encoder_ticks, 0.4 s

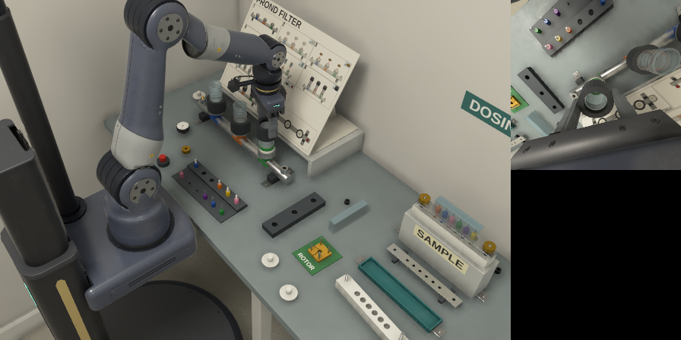R joints -2 25 95 0 61 -163, 461 13 957, 0 -1 -100, 25 97 -1, 58. Torso joints 472. Base. Camera -233 -850 1892, 43 57 -70, 79 -61 -1
2025,2327,3127,2043,2740,193,58,472,0,0,2048

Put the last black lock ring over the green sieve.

2026,2337,3133,2043,2725,193,50,472,0,0,2048
